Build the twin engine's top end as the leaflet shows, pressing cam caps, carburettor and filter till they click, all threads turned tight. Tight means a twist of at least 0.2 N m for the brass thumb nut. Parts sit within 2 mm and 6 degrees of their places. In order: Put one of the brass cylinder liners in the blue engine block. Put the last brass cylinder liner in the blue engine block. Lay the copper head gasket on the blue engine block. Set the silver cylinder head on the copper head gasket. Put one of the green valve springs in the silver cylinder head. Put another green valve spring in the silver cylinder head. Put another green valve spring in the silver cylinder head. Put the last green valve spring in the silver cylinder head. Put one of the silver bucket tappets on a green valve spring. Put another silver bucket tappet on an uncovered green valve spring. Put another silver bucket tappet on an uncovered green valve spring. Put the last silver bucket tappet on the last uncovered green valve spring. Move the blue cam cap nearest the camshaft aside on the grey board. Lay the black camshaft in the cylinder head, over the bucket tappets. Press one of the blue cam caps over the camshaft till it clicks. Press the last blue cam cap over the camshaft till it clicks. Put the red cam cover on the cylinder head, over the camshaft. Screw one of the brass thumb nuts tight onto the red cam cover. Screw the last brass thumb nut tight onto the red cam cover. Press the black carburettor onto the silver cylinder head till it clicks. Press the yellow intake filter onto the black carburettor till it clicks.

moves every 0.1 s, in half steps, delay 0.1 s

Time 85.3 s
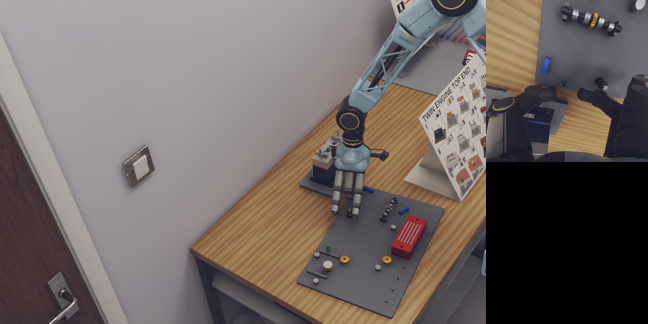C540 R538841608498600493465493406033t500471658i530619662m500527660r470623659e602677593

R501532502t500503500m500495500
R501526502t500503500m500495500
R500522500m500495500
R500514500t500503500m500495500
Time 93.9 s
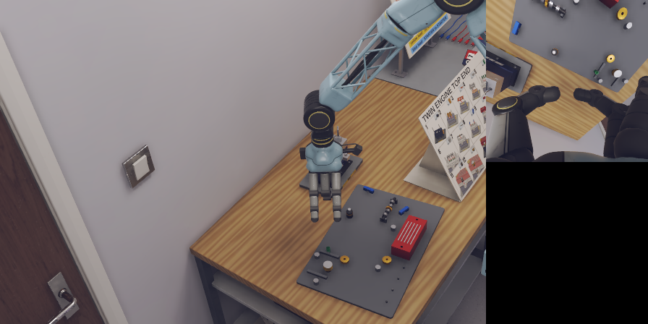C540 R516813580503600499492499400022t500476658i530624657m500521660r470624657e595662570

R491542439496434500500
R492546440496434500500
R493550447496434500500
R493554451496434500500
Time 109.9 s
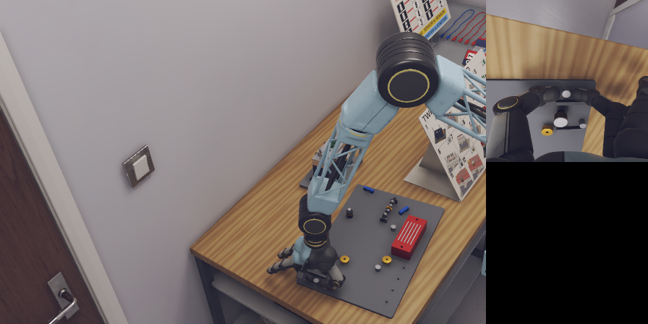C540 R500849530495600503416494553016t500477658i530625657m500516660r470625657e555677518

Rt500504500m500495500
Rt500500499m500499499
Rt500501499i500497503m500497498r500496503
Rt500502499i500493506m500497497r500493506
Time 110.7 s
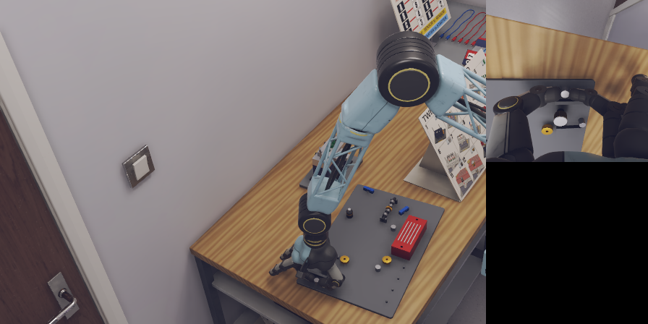C540 R500848530494600503416493554011t500478657i530616664m500513660r470615664e556677518

R501442511t500503499i500493505r500493505
R505438525
R509432552497500499500i500498501r500496502
R513426584496500500500
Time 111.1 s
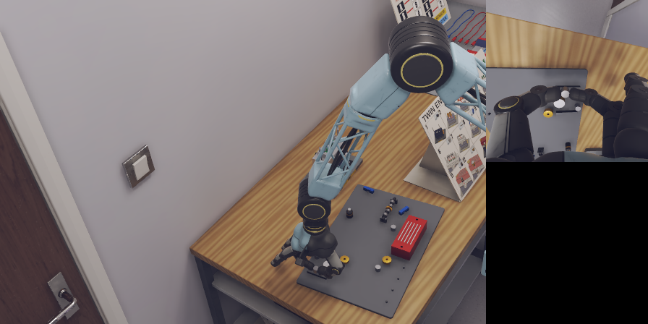C540 R501837533494600503416493553011t500479658i530608670m500513660r470607670e562670519

R519424611495500503500i500499500
R523430623495500503500i500498501
R523438627495500503500
R522446630495502503500
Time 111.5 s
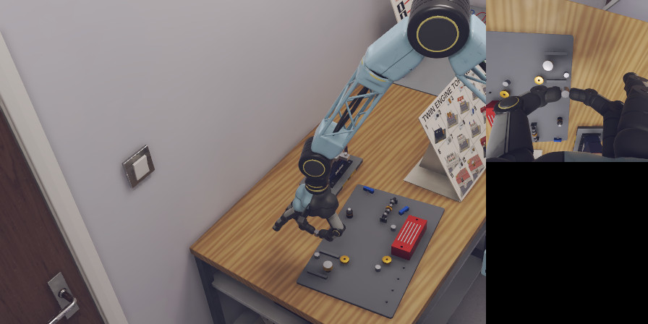C540 R505822554492600500416493553011t500479658i530606670m500513660r470605670e574661533

R524452633495502503500
R525456635495500503500
R523460636495500503500
R523464636495500503500
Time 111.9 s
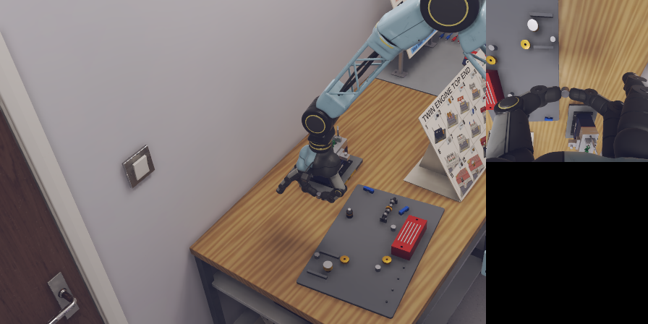C540 R509813581490599497416493554011t500479658i530606671m500513660r470606670e585658549

R523470636495500503500
R524474638495500503500
R525482639495500503500e525524569
R523488640495500503500
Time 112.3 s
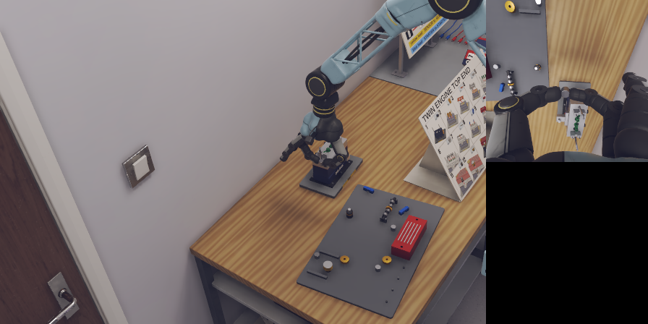C540 R514807608488599493416493554011t500479658i530606671m500513660r470606670e593660564

R524502629
R519518608497502504500
R514530575
R507534537
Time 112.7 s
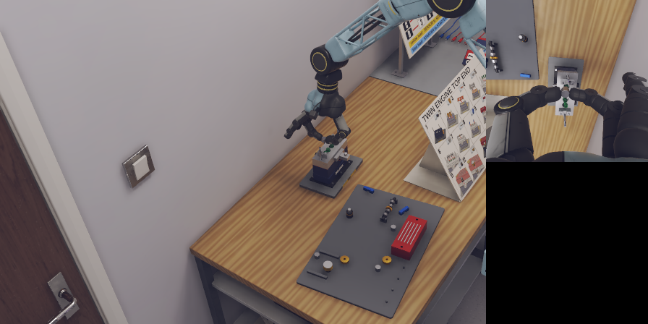C540 R519808633486599490416494555011t500479658i530606671m500513660r470606670e596667578

R501532511
R500530500
R500526500
R500518500
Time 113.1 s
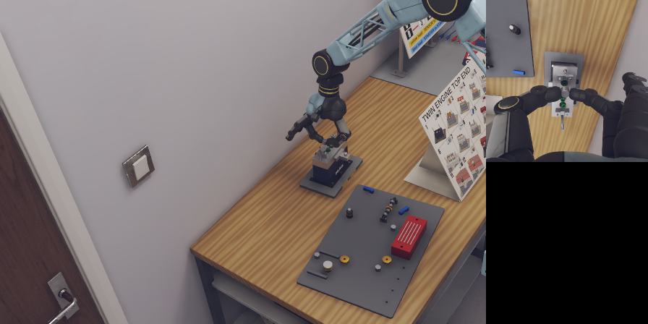C540 R519814636486599491417493555011t500479658i530606671m500513660r470606670e595672583

hold
R500500500
hold
hold
hold
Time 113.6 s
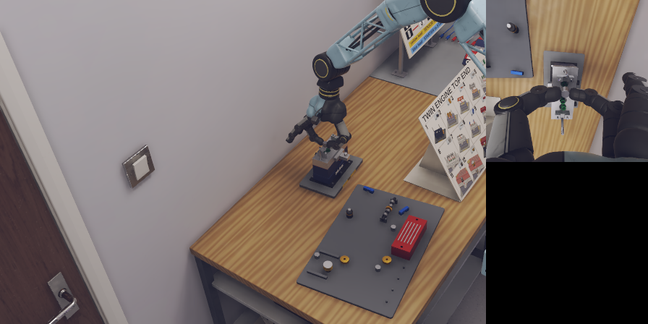C540 R519816636486599491417493555011t500479658i530606671m500513660r470606670e594673583

hold
R500502500
R500506500
R500510500
R501510502
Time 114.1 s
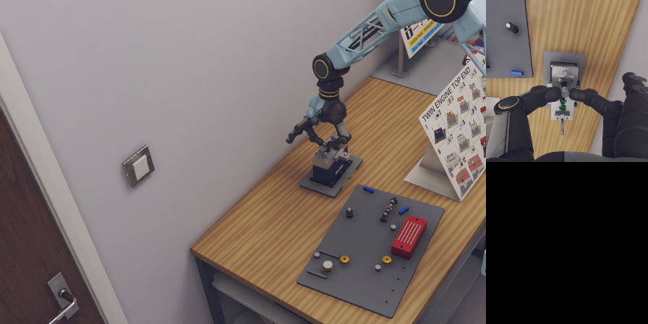C540 R519817636486599491417493555011t500479658i530606671m500513660r470606670e594673583

R501510502
R501510502
R500510500
R500510500
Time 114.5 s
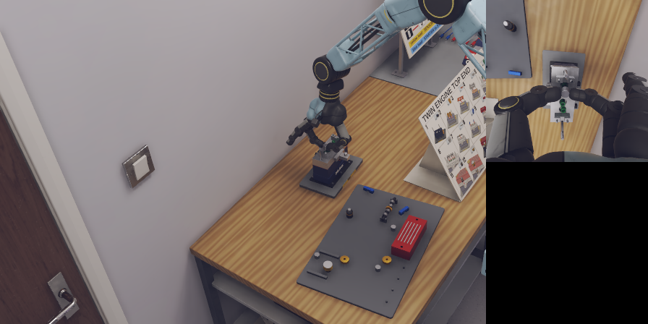C540 R519819636486599491417493555011t500479658i530606671m500513660r470606670e594674584

R501510497
R500510496
R498508497
R499508498
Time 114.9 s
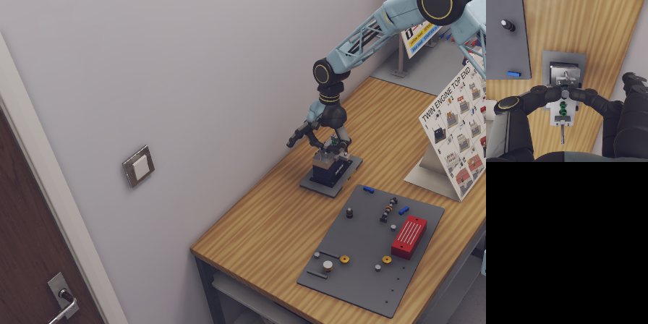C540 R519821636486599491417493555011t500479658i530606671m500513660r470606670e593675585

R500508500
R500510500
R499510498
R499508498
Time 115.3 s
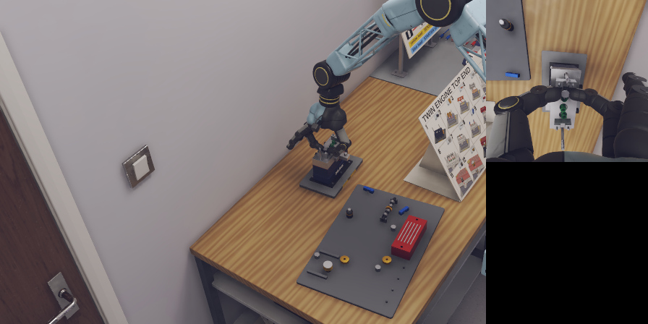C540 R519823636486599491417493555011t500479658i530606671m500513660r470606670e593676585

hold
hold
R500500500t500501499m500498499
R500498500t500501500m500499500
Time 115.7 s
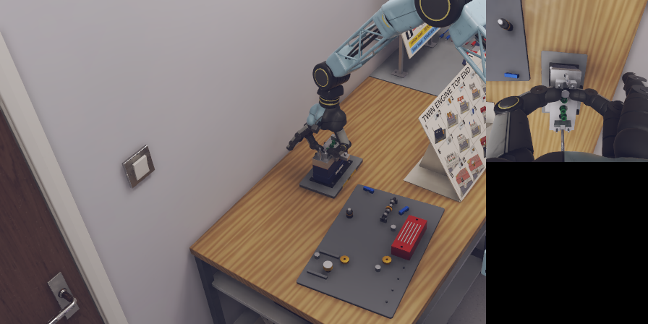C540 R519823635486599491417493555011t500479657i530606671m500513660r470606670e592677586

Rt500499500m500501500
R500496500t500499500
R500488500t500498500
R500478500t500498500m500501500
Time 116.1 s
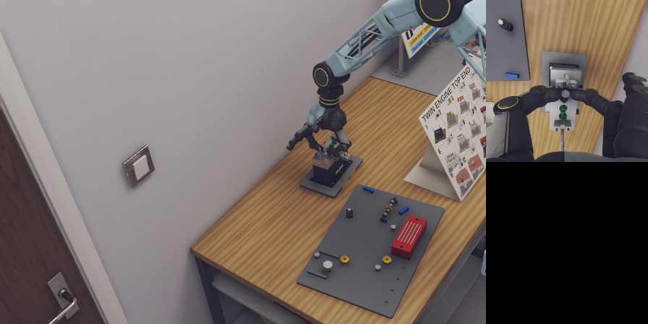C540 R519823635486599491417493555013t500478658i530606671m500515660r470606670e592677585

R500460500t500495500m500505499
R500444500t500492500i500509494m500511500r500509494
R502436495t500490500i500514491m500513500r500514491
R506440485t500492500i500514490m500511500r500515490
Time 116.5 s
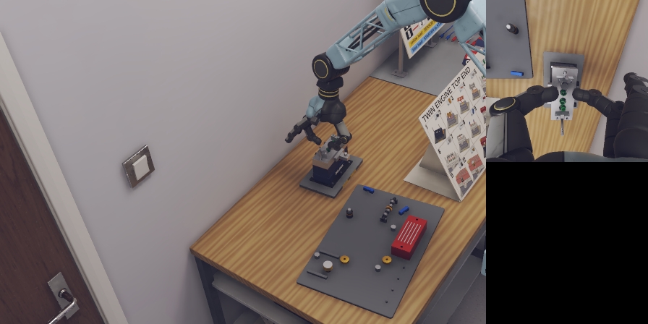C540 R519814635485599491417493555026t500472658i530610668m500522660r470610667e594673583

R509454463499502498500t500496501i500510492m500506500r500509493
R514470439501506497500t500499500r500505496
R522492405503512496500t500501500i500503497r500502498
R531512375502516495500t500501500i500502498r500505496
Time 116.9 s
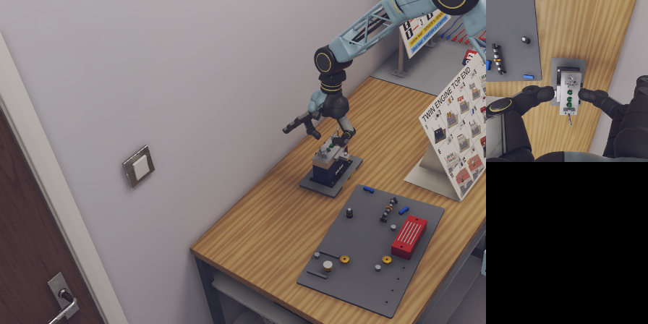C540 R521806627486599492418493557039t500467657i530623658m500530660r470621660e598665576

R535528361503516494500
R536538363503516494500r500502498
R535544366503516494500
R533548367503518494500
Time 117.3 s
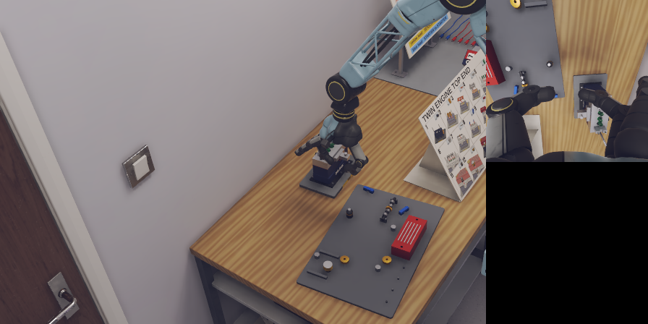C540 R528812600488599496425494566039t500468658i530624657m500530660r470625657e597656561

R533552367503516494500
R532556370503516494500
R533556374504516495500e456504433
R532556377504516495500e458508441
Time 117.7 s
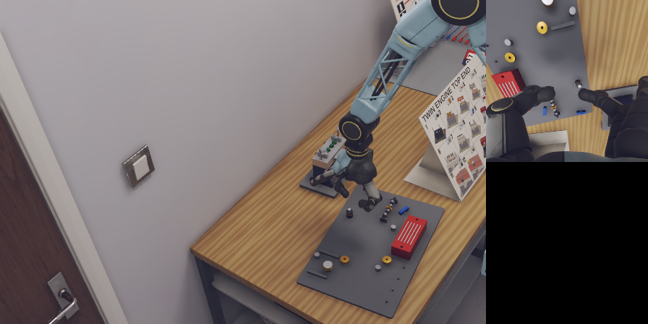C540 R534823574492600500434495575039t500468658i530624657m500530660r470625657e590653547

R532558377504516495500e456514447
R530558378504516495500e448520440
R526552391504514495500e446522432
R523544409503512496500
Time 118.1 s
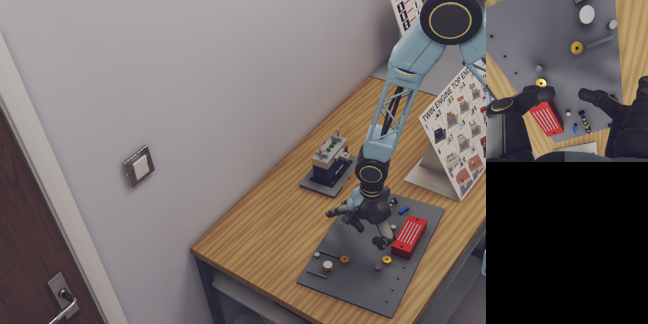C540 R540835549495600504443494582039t500468658i530624657m500530660r470625657e581656535

R516532438502508499500
R512522459
R504510479
R503506489
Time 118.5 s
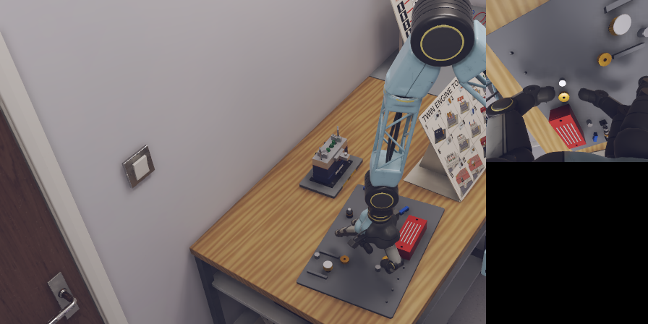C540 R543841537496600505446494584039t500468658i530624657m500530660r470625657e573659524

hold
hold
hold
hold
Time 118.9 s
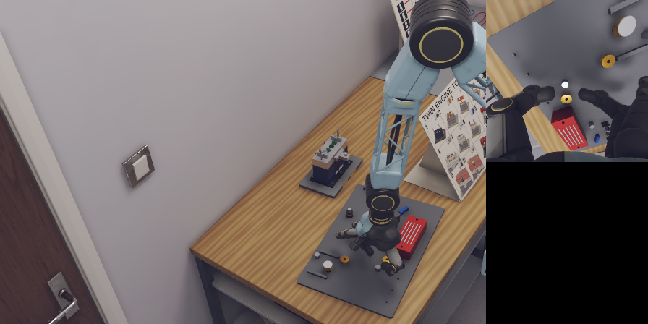C540 R543841536496600505446494584039t500468658i530624657m500530660r470625657e572660523

hold
R500510500t500503500m500497500
R502520499t500505500m500495500
R501530497t500505500m500495500
R499530498t500504500m500495500
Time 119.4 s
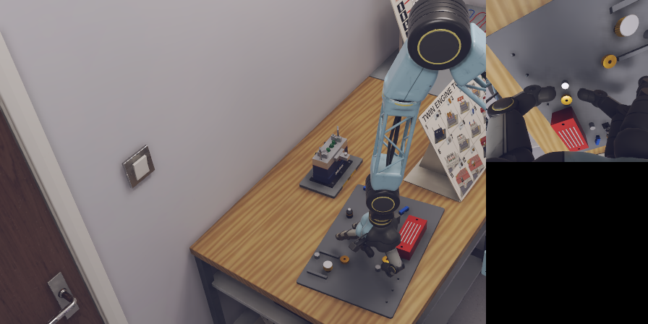C540 R543843536496600505446494584034t500470658i530624657m500527660r470625657e571661523

R500528500t500503500m500495500
R501522502t500503500m500495500
R500514500t500503500m500495500
R500506500t500504500m500495500
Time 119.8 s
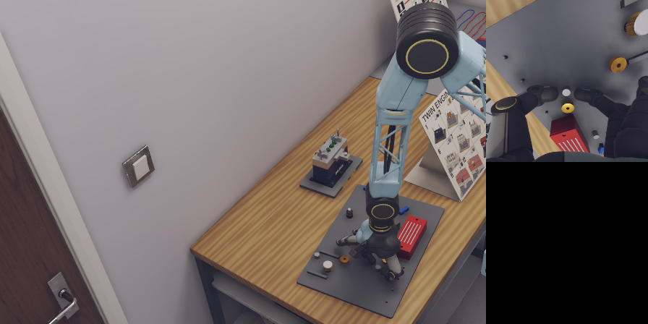C540 R543849536496600505446494584024t500474658i530624657m500521660r470625657e566666524

R500502500t500504500m500495500
Rt500504500m500495500
Rt500504500m500495500
Rt500504500m500495500
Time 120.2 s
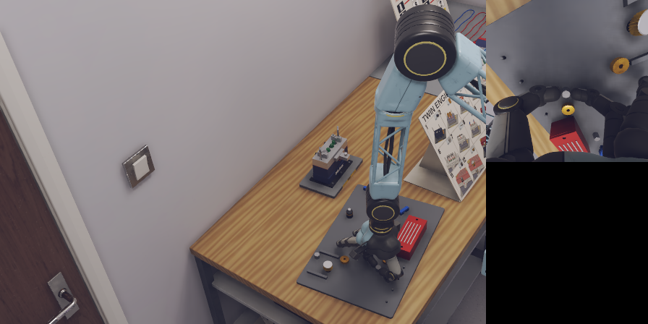C540 R544850536496600505446494584014t500478658i530624657m500515660r470625657e565667524

Rt500500499m500499499
Rt500501498i500495504m500496497r500495504
Ri500493506r500493506
R500496500t500503499i500492506m500495498r500492506
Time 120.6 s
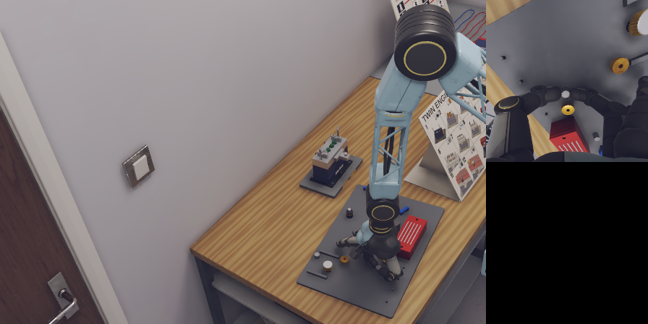C540 R543850536496600505446494584012t500478658i530623658m500514660r470623658e565667524

R500486500i500492506m500496499r500492506
R499472503i500492506r500492506
R498458505i500493505r500492505
R496442518500498500500i500493505m500496498r500493505
